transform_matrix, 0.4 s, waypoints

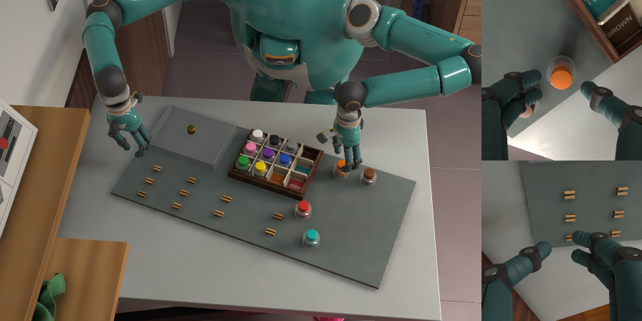R 596 -179 145, -1 8 -100, -5 100 8, 21, tips 0 -20 145, 12 19 146, -12 18 146. L 345 298 79, 0 0 -100, -66 -75 0, 42, tips 0 30 145, 12 -30 146, -12 -29 147. Base. Camera 1479 630 1577, -53 -30 -79, -45 89 -3
right matrix: -0.999 -0.054 -0.007 0.596 -0.054 0.995 0.080 -0.179 0.003 0.080 -0.997 0.145; gripper: 0.021; thumb: 0.000 -0.020 0.145; index: 0.012 0.019 0.146; middle: -0.012 0.018 0.146
left matrix: 0.750 -0.661 0.004 0.345 -0.661 -0.750 -0.002 0.298 0.004 -0.002 -1.000 0.079; gripper: 0.042; thumb: 0.000 0.030 0.145; index: 0.012 -0.030 0.146; middle: -0.012 -0.029 0.147
base: 0.000 0.000 0.000

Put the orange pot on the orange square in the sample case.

right matrix: -0.999 -0.053 -0.004 0.596 -0.054 0.995 0.085 -0.180 -0.001 0.085 -0.996 0.145; gripper: 0.022; thumb: 0.000 -0.021 0.145; middle: -0.012 0.019 0.146
left matrix: 0.749 -0.663 -0.001 0.344 -0.663 -0.749 0.009 0.297 -0.006 -0.006 -1.000 0.065; gripper: 0.032; thumb: 0.000 0.025 0.145; index: 0.012 -0.026 0.146; middle: -0.012 -0.024 0.147
base: 0.000 0.001 0.000
